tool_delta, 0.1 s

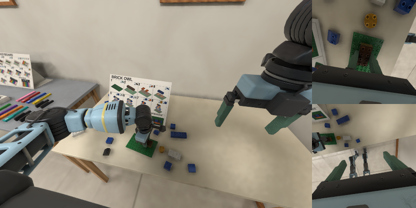R 223 209 164, 0 100 0, 98 0 -19, 110. L -52 525 295, 1 100 0, -34 0 -94, 30. Base. Camera 569, 0 65 76, 100 0 0

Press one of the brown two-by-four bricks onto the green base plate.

R501500500 L500500500500500500490
